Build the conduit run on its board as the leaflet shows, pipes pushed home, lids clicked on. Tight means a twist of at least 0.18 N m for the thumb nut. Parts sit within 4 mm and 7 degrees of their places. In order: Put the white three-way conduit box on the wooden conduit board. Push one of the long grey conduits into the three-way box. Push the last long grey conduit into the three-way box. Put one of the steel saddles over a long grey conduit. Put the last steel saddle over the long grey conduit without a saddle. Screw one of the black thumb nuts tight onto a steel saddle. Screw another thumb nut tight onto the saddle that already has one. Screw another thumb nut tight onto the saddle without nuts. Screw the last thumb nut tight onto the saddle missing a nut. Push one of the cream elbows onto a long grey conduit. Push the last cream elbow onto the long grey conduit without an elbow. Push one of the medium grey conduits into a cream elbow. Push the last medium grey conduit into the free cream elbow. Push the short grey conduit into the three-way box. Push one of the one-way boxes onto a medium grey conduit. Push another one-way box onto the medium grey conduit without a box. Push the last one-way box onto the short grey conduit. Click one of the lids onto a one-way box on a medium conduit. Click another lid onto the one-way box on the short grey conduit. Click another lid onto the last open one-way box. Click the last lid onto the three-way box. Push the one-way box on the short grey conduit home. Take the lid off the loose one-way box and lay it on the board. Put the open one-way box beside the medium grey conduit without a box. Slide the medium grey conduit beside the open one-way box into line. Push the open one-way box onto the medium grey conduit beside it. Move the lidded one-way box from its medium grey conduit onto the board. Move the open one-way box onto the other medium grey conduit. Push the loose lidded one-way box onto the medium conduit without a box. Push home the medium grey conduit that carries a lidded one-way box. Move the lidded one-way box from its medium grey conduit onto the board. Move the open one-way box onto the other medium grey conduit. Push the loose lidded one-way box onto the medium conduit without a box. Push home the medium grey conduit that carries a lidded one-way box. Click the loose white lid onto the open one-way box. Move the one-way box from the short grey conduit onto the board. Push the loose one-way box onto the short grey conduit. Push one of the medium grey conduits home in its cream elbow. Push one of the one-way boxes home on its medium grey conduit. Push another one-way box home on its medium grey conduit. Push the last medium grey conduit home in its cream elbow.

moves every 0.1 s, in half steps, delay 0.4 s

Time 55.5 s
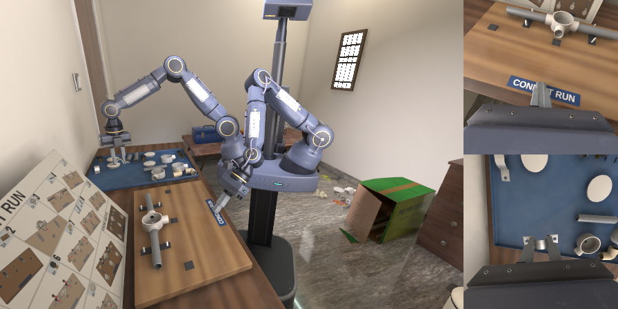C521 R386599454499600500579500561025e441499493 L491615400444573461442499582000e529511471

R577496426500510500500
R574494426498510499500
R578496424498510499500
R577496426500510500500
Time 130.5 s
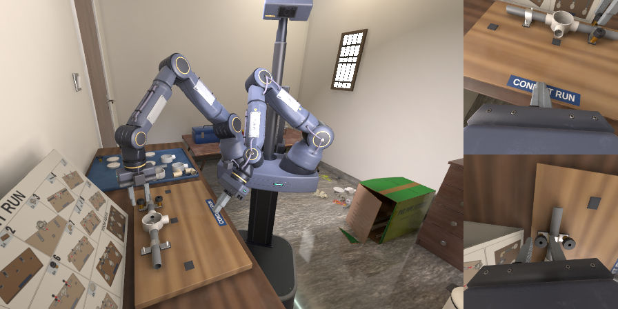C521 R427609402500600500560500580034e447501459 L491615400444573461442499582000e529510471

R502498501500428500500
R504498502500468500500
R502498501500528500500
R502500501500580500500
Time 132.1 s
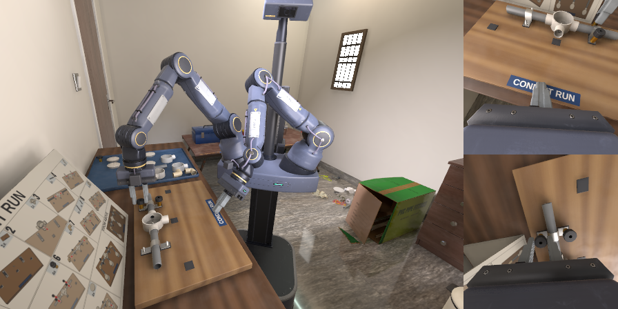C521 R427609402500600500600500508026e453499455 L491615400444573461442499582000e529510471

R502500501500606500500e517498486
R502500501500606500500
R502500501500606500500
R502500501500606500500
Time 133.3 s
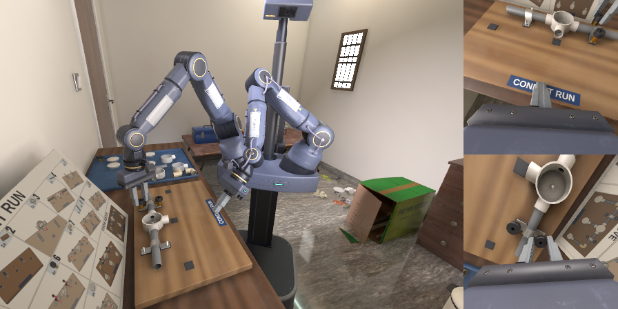C521 R427609402500600500430500428026e468498443 L491615400444573461442499582000e529510471

R502498501502572501508
R502498501500540500500
R502498501500518500500
hold
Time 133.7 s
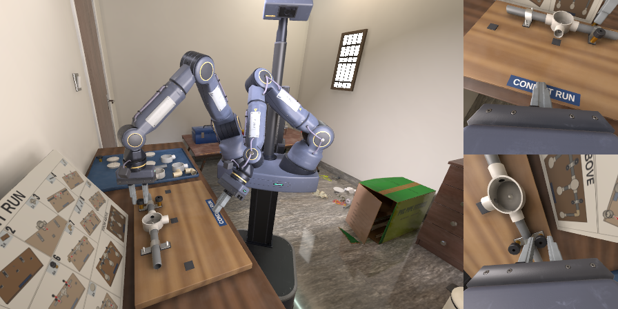C521 R427609402500600499400500501026e475500437 L491615400444573461442499582000e529510471

hold
hold
hold
hold
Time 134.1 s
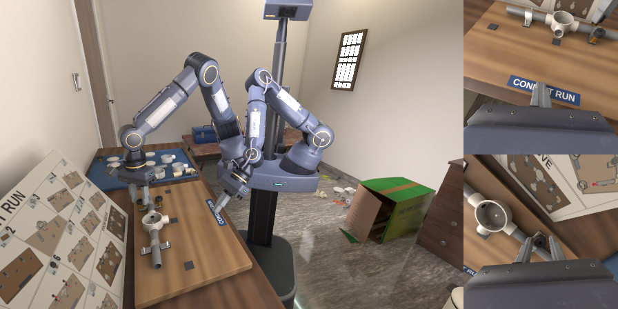C521 R426609402500600500404500529034e477500436 L491615400444573461442499582000e529510471

R502500501500456500500
R502500501500410500500
R502498501500394500500
R502498501499392502500
R502498501499390502500
R502498501500394500500
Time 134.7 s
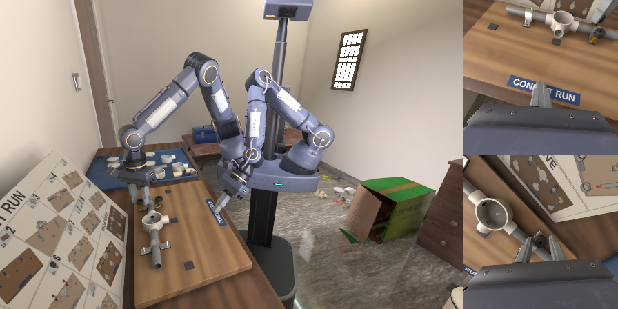C521 R427609402500600500400500506034e474500438 L491615400444573461442499582000e529510471

R502498501500396500500
R502498501500394500500
R504498502500392500500
R502498501500394500500
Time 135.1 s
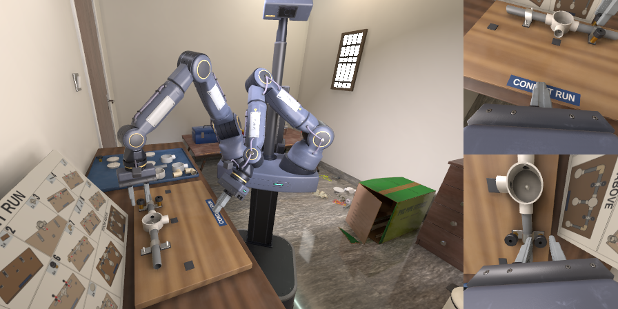C521 R426609402500600500434500425034e467498443 L491615400444573461442499582000e529510471

R502500501502392501500
R502498501502392501500
R502498501500394500500
R502498501500394500500
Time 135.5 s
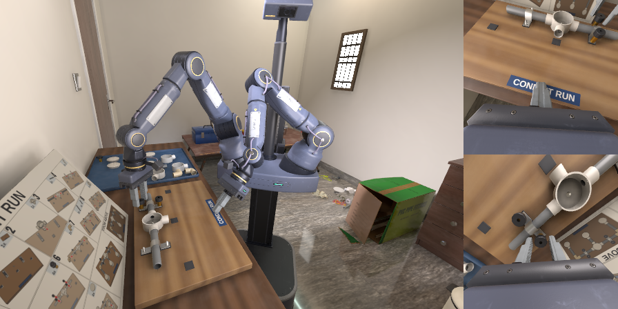C521 R427609402500600500498500400034e461498448 L491615400444573461442499582000e529510471

R504500502500394500500
R504498502500394500500
R502498501500392500500
R503498499500392500500
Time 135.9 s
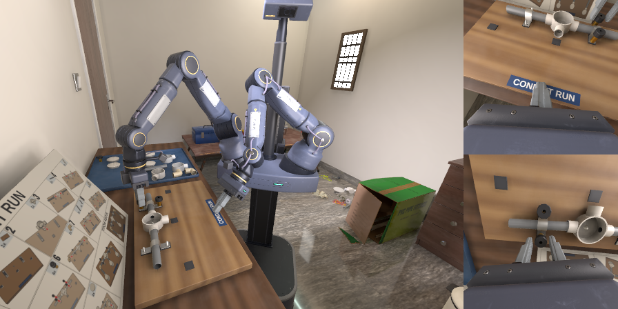C521 R426609402500600500578500438034e456498452 L491615400444573461442499582000e529510471

R503500499500392500500
R502500501500392500500
R502498501500392500500
R502498501500392500500
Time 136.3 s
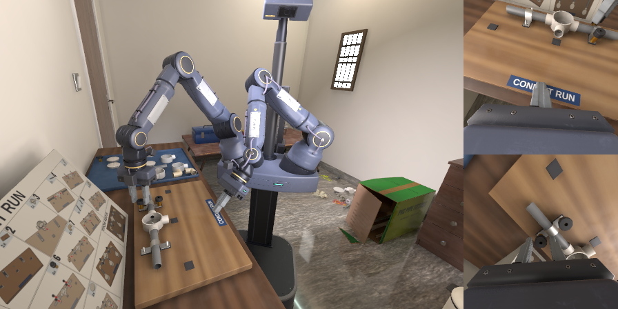C521 R427609402500600500600500503034e451500456 L491615400444573461442499582000e529510471

R502498501500392500500
R502500501500392500500
R502500501499394502500
R502498501499396502489
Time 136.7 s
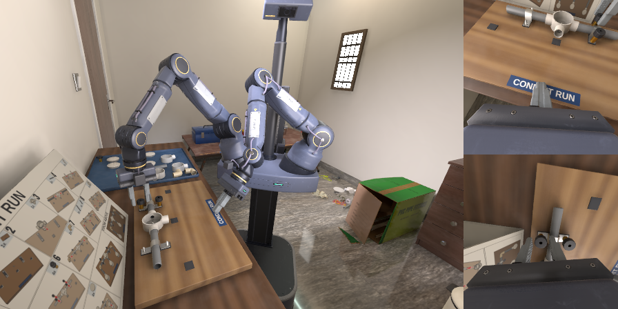C521 R426609402500600500560500580034e447502459 L491615400444573461442499582000e529510471

R504498502500426500500
R502498501500464500500
R503498499500528500500
R502498501500580500500
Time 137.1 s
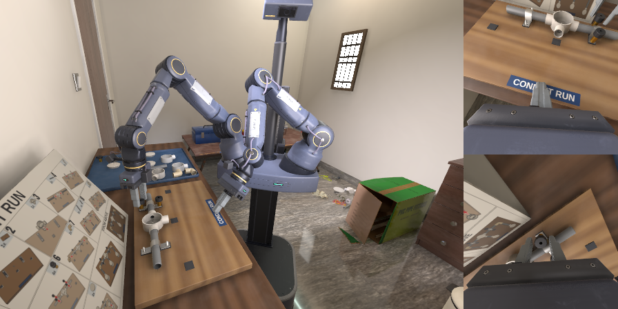C521 R426609402500600500493500600034e443504462 L491615400444573461442499582000e529510471

R502498501500604500495
R502498501500608500495
R502498501500610500500
R502498501500606500500
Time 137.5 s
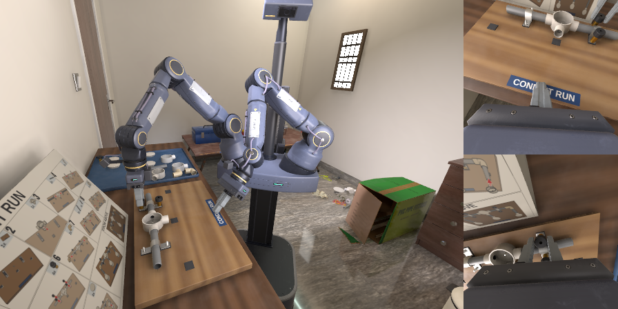C521 R427609402500600500497500600026e444503462 L491615400444573461442499582000e529510471

R502498501500608500500
R502498501500606500500
R502498501500606500500
R502498501500610500500
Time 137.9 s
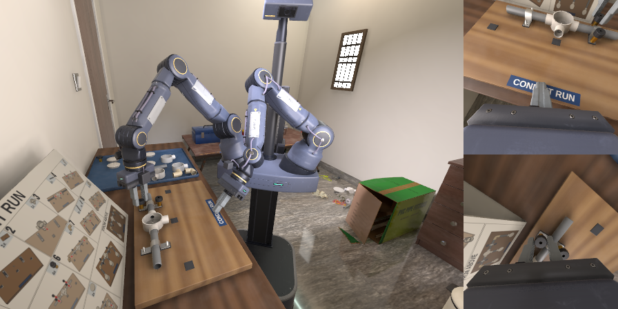C521 R427609402500600500571500571026e448501459 L491615400444573461442499582000e529510471

R502498501500608500500
R502498501500606500500
R502498501500606500500
R502498501500608500500
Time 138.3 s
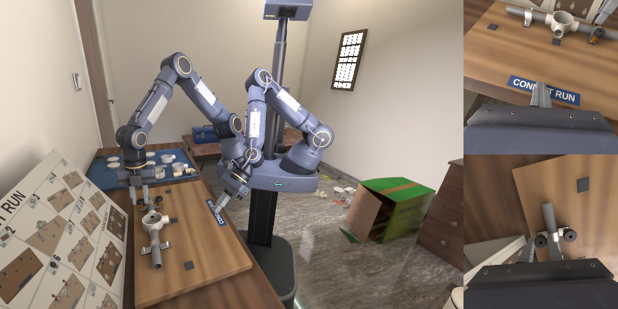C521 R427609402500600500600500508026e453499455 L491615400444573461442499582000e529510471

R502498501500608500500
R502498501500608500500
R502498501500608500500
R502498501500610500500
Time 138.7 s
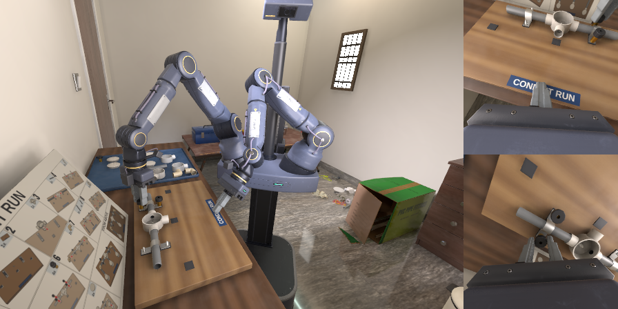C521 R427609402500600500568500427026e457498451 L491615400444573461442499582000e529510471

R502498501500606500500e518500483
R502498501500608500500
R502498501500608500500
R502498501500606500500
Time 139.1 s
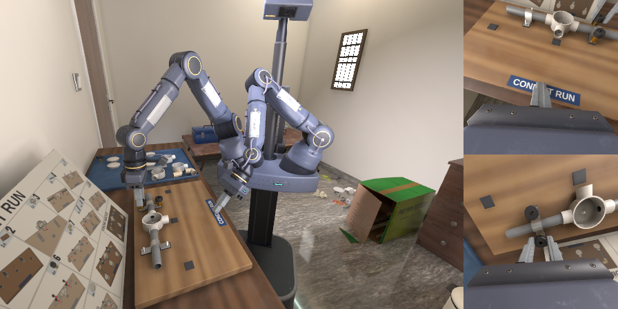C521 R427609402500600500494500400026e463498447 L491615400444573461442499582000e529510471

R502498501500606500500
R502498501500608500500
R502498501500608500500
R502498501502602501510
